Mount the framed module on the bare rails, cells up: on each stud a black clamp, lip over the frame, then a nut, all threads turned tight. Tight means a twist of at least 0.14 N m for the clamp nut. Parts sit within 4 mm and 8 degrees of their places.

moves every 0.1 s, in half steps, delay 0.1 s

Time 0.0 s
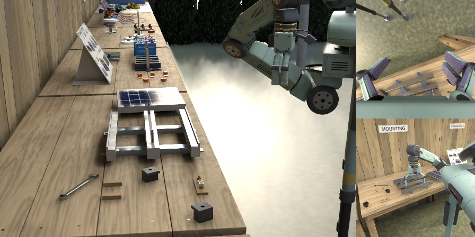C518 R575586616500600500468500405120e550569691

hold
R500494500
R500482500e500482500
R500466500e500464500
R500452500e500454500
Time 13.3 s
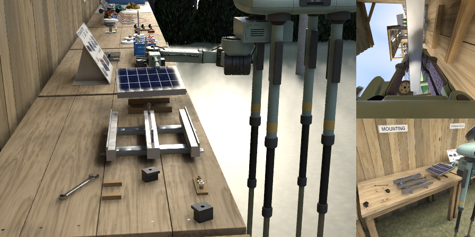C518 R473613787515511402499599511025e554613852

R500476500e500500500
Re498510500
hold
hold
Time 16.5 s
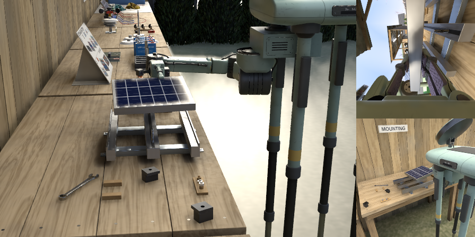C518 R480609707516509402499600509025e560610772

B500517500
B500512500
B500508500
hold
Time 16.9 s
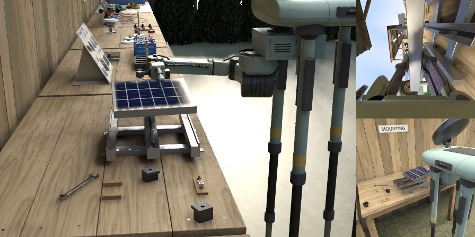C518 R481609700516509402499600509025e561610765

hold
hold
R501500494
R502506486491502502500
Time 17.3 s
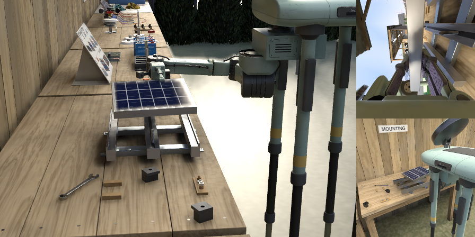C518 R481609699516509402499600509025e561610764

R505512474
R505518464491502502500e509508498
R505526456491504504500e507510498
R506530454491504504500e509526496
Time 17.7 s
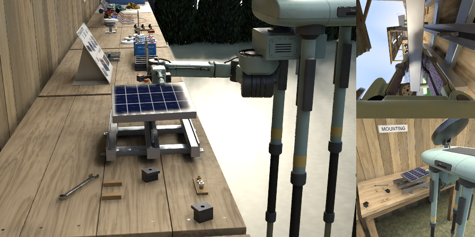C518 R481612694514509401499600509025e563611764

R505532458491504502500e503536495
R505528466e503536495
R504524478e501536494
R503522486491500504500e501534494
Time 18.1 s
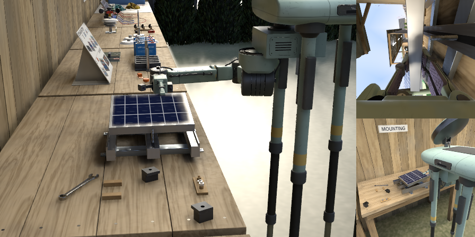C518 R482619685510509401499600509025e564613764

R502518492e503530495
R500516498e503530495
R500508500e499522496
R500504500e501520496
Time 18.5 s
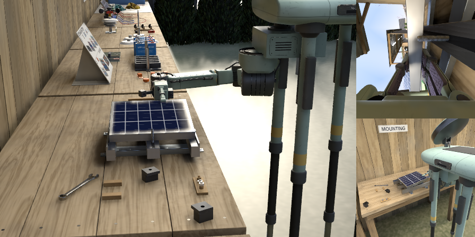C518 R482624683510509401498600509025e564616763

Re503518497
R502500500504500501510e505516497
R502502500504500501509e502510499
Re502510499
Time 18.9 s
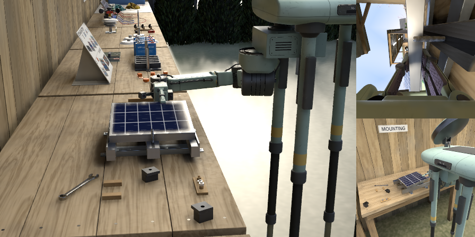C518 R482625683510509401499600509025e564618763

R500506502
R500510502
R500514500
R500516500
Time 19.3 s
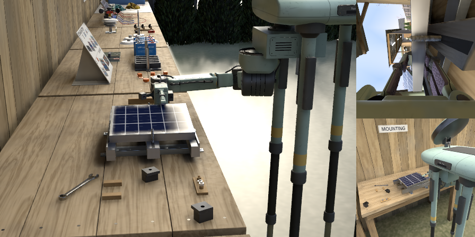C518 R482627683510509401498600509034e564620762

R500516500
R500516500
R502514500
R502512500
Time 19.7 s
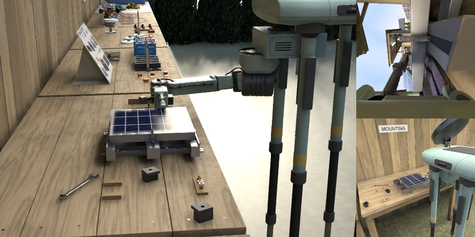C518 R482631683510509401498600509034e564622762

R500510502
hold
R500502500
hold
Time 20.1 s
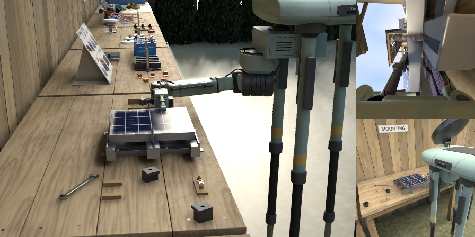C518 R482633683510509401498600509034e564623762

hold
R499502506500500500506
R498500514
R496498530
R495494542
R495488552502500500500
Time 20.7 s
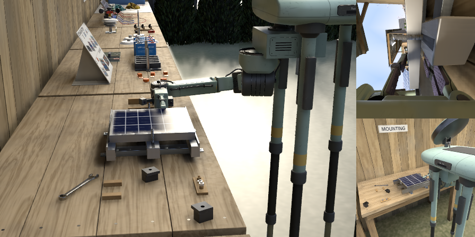C518 R482633687510509401498600509040e565623762

R495480552506500501500
R495460542512500501500
R496438524520500503500e497428512
R499426498529498509500e495410511
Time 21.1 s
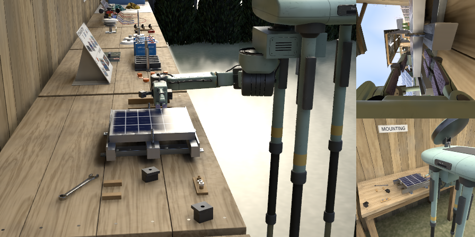C518 R481628697510513401498599513040e565617763

R499426473532496519516e492410506
R499442446533490531500
R497458425535484542500
R498482402535476550500
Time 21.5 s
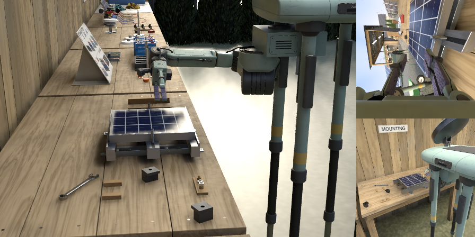C518 R480613692510537408483592535045e563599765

R498494386533468556500
R499502376533462558500e424444482
R498506371535458557500
R498506371536452553500
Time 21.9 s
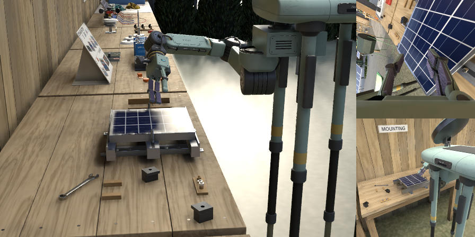C518 R480611669509563423442566547056e550588763

R496504371535448550500
R498506371534446546500
R497506373535444542500e365438397
R496504371536438538500e360444369
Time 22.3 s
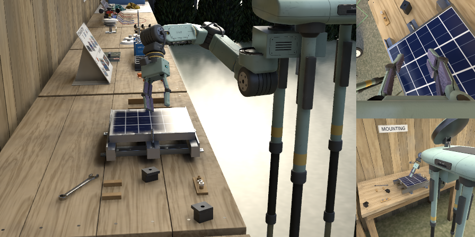C518 R479612642507584446409527531056e525571750

R496506373537438532500e374446348
R497508375537438526500e377480336
R498510380534442521500e379528326
R496518387531450514500e403542331
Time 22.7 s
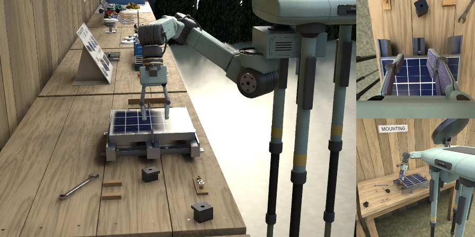C518 R478613615504596473401501489056e497562719

R497526390526456511500e441518336
R498536394521462507500e468508353
R498542402517472504500
R497548417512482503500
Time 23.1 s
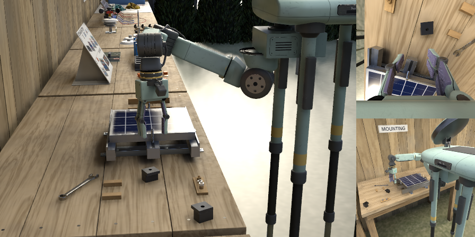C518 R478618591501600494410499456056e482567684

R495546433506490501500
R497536456502496500500
R497526472
R497514487
